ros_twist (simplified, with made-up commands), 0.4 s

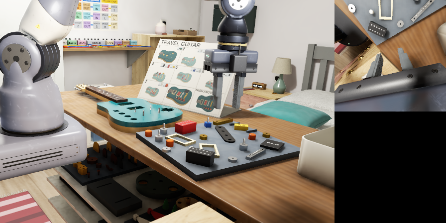R 395 -334 183, 0 0 -100, 93 -38 0, 38. Base. Camera -177 -809 354, 62 74 -26, 78 -63 4

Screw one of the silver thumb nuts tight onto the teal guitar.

twist: {linear: {x: 0.101, y: 0.022, z: -0.128}, angular: {x: 0.00, y: 0.00, z: 0.00}}
gripper: {position: 0.038}
cmd_vel: {linear: {x: 0.000, y: 0.000}, angular: {z: 0.000}}
